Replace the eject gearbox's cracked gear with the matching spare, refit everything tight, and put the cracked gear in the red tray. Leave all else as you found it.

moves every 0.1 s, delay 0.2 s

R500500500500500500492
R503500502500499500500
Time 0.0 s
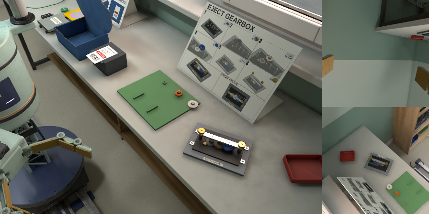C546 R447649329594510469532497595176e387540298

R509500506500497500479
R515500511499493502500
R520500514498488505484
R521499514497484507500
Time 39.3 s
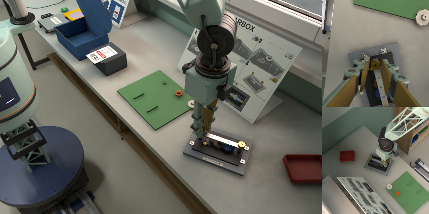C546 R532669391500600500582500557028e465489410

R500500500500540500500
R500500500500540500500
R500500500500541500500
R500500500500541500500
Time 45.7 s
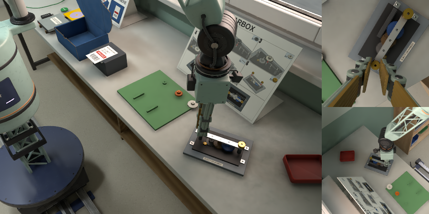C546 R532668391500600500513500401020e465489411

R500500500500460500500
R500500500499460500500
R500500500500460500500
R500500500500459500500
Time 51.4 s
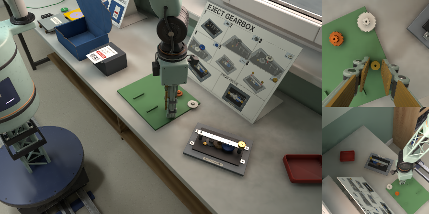C546 R508680423500600500512500401029e466485429

R500479500500501497500
R501471498499502494500
R502468496499503490500
R505471494498503485500
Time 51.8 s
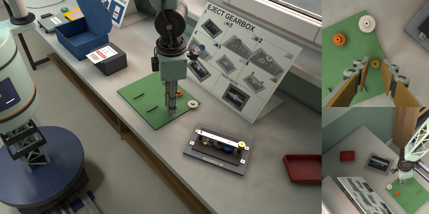C546 R508672423504600499511499401030e460478429

R508476490498503483500
R512481487498503482500
R516488484498504482500
R518493484498506482500
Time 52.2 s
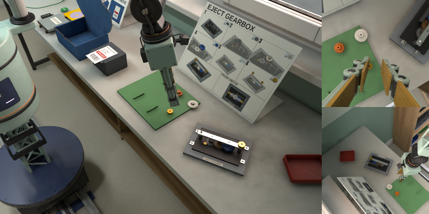C546 R511661418528596496505494400030e451468428

R520498482499507483500
R522501480499508483500
R527502476501509486500
R534502471503511491500
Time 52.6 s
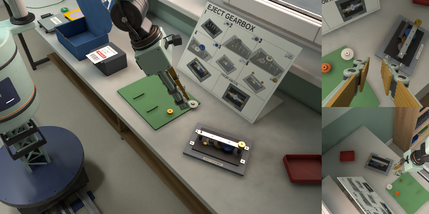C546 R520659411550586490493493400030e453471424

R538501468505512499500
R536500472506511506500
R532498475506508512500
R528498478505505515500
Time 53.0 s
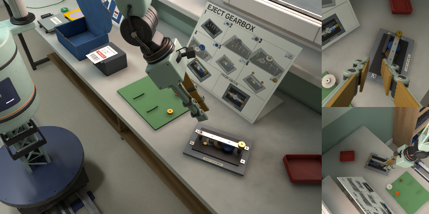C546 R535659398551585488477500403029e455476417

R526498480505504516500
R526498481505505516500
R526499478505506516500
R526500479505506516500
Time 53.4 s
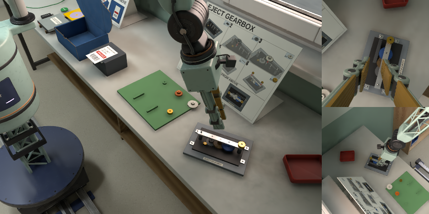C546 R547659389527596493469502405030e459481413

R525502480505507514500
R525505480504506512500
R521507483502504509500
R514509488500503504500
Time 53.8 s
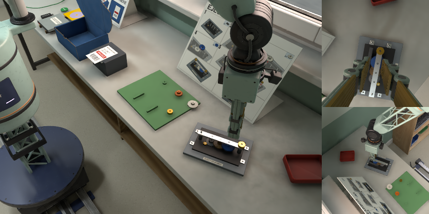C546 R558659381504600500460501408030e469497407

R506509494
R502506498499500498500
R501503499
hold
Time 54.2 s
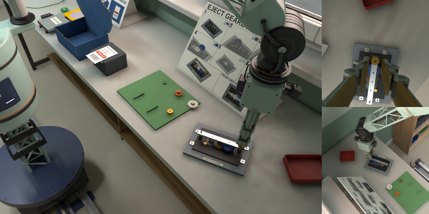C546 R562662377499600500458500409030e473505405

R500501500
R500501500500500500500
hold
hold
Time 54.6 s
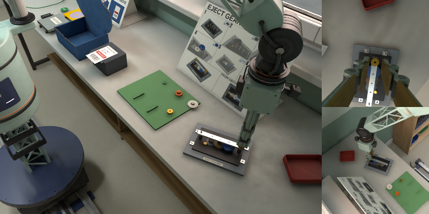C546 R562662377500600500458500409029e473505405

R500502500500505500500
R500504500500511500500
R500505500500513500500
R500504500500514500500
